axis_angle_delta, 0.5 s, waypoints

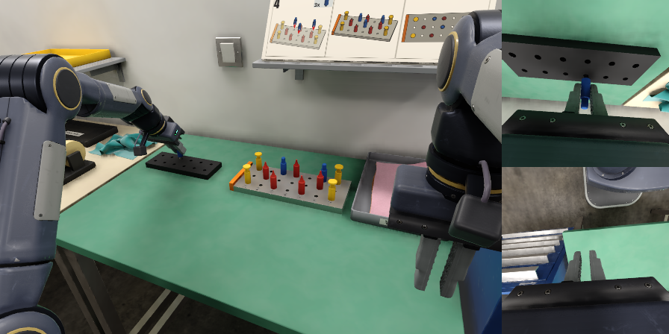R 285 -253 172, 0 0 -100, 0 100 0, 13. L 659 390 49, 57 0 -82, 0 100 0, 14. Base. Camera 4 -190 451, 77 40 -49, 43 -90 -7

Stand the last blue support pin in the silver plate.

right position: 0.0 0.0 0.0
left position: 0.0 -0.7 5.7; rotation: 0.61 -0.79 -0.02 0.4; gripper: 0.0
base: 0.0 0.0 0.0
